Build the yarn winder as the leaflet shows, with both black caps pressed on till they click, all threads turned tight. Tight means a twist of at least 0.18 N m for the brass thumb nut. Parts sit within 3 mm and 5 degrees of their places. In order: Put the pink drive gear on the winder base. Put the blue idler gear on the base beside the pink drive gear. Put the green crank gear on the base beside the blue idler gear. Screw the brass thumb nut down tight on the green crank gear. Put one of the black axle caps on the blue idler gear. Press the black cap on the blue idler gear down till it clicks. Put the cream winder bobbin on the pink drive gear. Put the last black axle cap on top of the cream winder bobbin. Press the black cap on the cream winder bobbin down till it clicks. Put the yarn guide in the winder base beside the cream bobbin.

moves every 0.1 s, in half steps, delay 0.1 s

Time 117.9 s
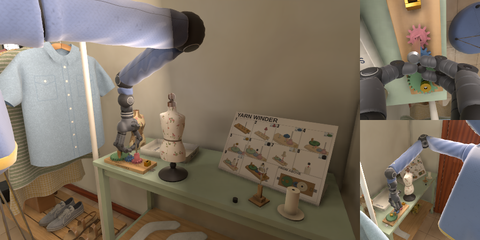C514 R435595490500600499433500426004t500484658i515508659m485514660e504464421

hold
hold
R499502498
R500506497
R502508496497500500500
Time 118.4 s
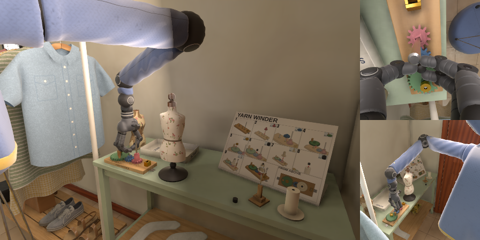C514 R436596489500600499433500426004t500484658i515508659m485514660e505465421

R502508496
R499508496
R499510498
R497510500
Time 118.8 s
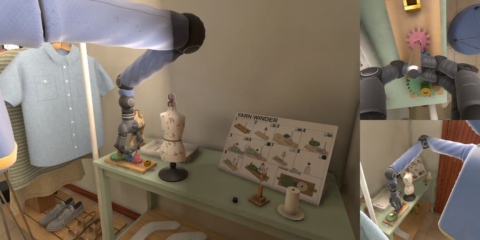C514 R436598489500600498433499426004t500484658i515508659m485514660e505466421

R497510500
R497510500
R499512498
R499508498
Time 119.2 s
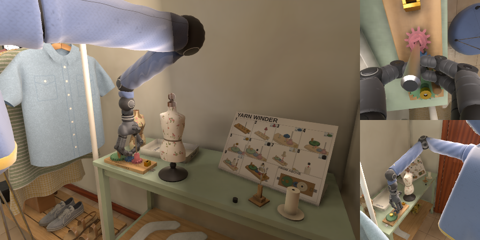C514 R436600489500600498433499426004t500484658i515508659m485514660e504468421

hold
hold
R500500500500502500500t500502499m500496498
Rt500501500m500499500
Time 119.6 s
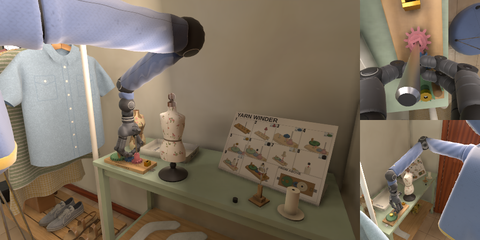C514 R436601489500600498433499426004t500484658i515508659m485514659e504469421

R499496498t500499500i500501500m500501500
R499490498t500497500i500503500m500502500
R497482500t500496500i500504500m500503500
R496474498t500495500i500506500m500504500
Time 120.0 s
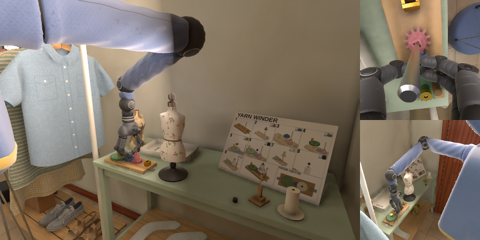C514 R436600489500600498432499427009t500482659i515510659m485516660e505468421

R490476493t500495500i500510500m500506500
R483480487t500498500m500504500
R481490484i500506501m500502500
R484498484
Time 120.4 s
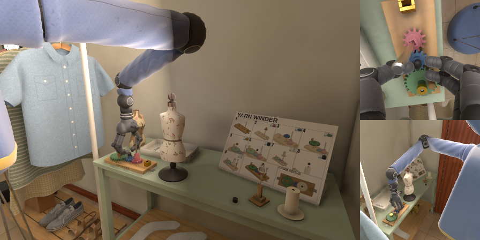C514 R434596486500600498432499427020t500478659i515519659m485521660e505466420

R487508489
R491512494i500501500
R494516499
R496518498
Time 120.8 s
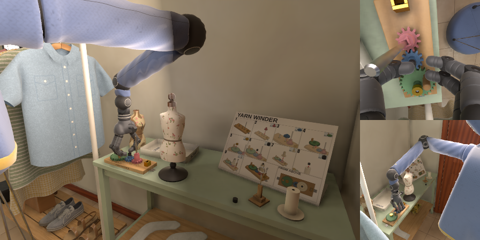C514 R433598485500600499432499427018t500480656i515520660m485521660e505467421

R496522498
R496524498t500497504
R495522496t500497506
Rt500496507
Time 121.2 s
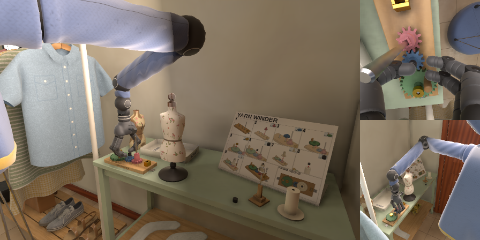C514 R433599485501600500432500427017t500481653i515521660m485521660e505468421

Rt500495508
Rt500494509
R494514495t500487510i500506500m500505500
R494494495t500483510i500508500m500508500
R491470491497498500500t500481510m500507500e502474499
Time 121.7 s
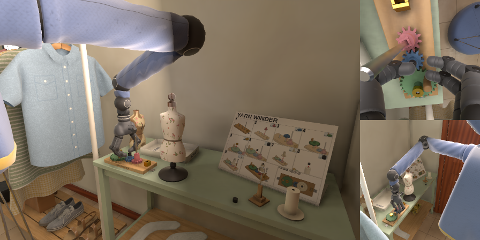C514 R432598485501600499432500426025t500477657i515525660m485524660e505467421

R480444472499496496500t500482508e497454500
R465428444502494489500t500495500e494442502
R473432411504494485500t500505496e503444490
R499442395506496484500t500508495e517446476
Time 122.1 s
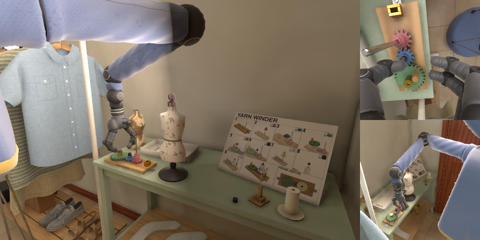C514 R428585474508600502435507424043t500463663i515528660m485528660e504456420

R534462390506498488500t500507496e537460449
R562474397504502492500e554470427
R582482405504504495500e568480402
R589486414502504496500e571486390
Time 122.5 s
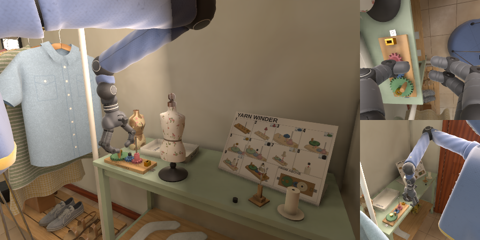C514 R437579455514599506436514425036t500470659i515528660m485528660e511450411

R595490420502506499500e571492376
R598490427502508499500
R602492432501508502500
R607492436501508502500
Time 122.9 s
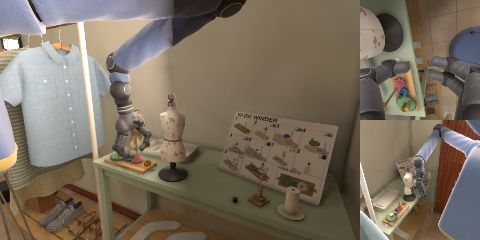C514 R461578437515599508432516429036t500470659i515528660m485528660e530447378

R610492441501508504500e549502335
R611492445501508504500e539500334
R610490448500508503500e529504341
R611490452500510503500e519508351
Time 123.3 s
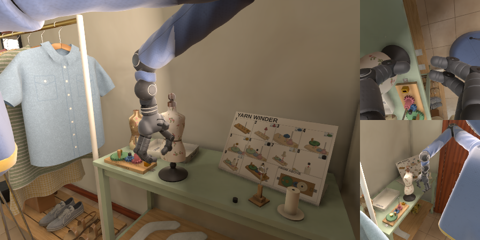C514 R485576425512599508427514433036t500470659i515528660m485528660e538447344

R613488456500510503500e510508360
R616486456500508503500e503506370
R616486456498506504500e497508386
R617486458497506502500e493504401
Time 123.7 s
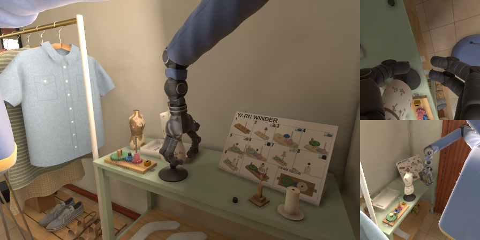C514 R507574416509599507424511437036t500470659i515528660m485528660e540448323

R618486462498508501500e491504415
R619488464498508501500
R620490466498506501500
R618496465497506502500
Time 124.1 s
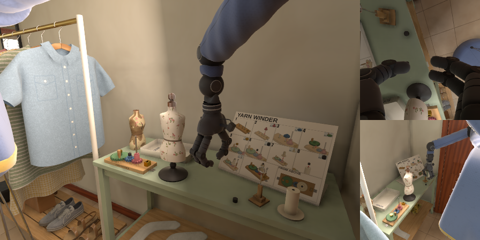C514 R532572408506600505420508440036t500470659i515528660m485528660e538449304

R619498467497506502500e496506473
R618502469497506502500e498502487
R619506471498506501500e500508497
R618512472498504501500e503510508
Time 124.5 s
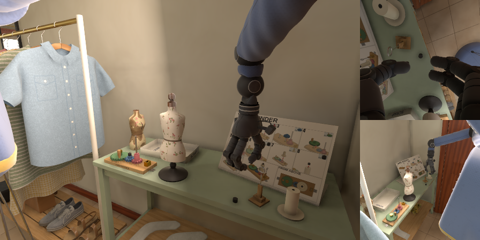C514 R561574400502600503417504444036t500470659i515528660m485528660e537451298

R617514475496504501500
R614518477496504501500
R600522482496504501500
R581526486497504500500
